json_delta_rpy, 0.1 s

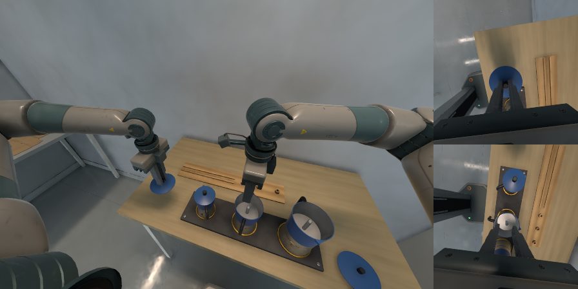R 411 -1 239, 1 1 -100, 100 -5 1, 36. L 424 330 171, 0 1 -100, 100 -5 0, 15. Base. Camera 138 25 642, 75 20 -63, 26 -96 0

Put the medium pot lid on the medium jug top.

{"right": {"position": {"x": -2.4, "y": -24.1, "z": 0.2}}, "left": {"position": {"x": -0.6, "y": -23.7, "z": 6.8}, "grip": 0.06}}
